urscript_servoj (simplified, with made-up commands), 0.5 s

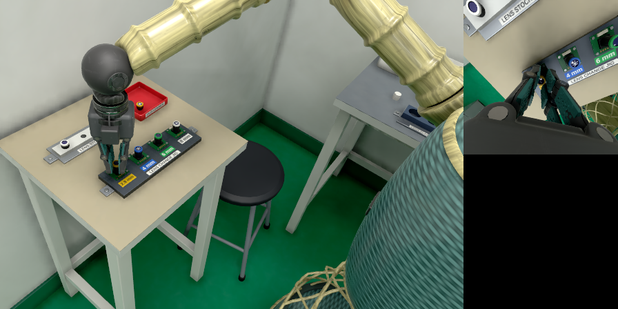R joints 119 -3 63 84 125 68 120, 693 267 855, 0 1 -100, -74 -68 -1, 13. Torso joints 453. Base. Camera 230 625 1480, 33 -63 -71, -80 -59 15
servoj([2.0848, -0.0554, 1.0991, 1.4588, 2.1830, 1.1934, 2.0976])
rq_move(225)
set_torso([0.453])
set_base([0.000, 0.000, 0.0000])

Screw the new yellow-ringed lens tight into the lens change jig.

servoj([2.1649, -0.1029, 0.9927, 1.4591, 2.3127, 1.1143, 2.7464])
rq_move(235)
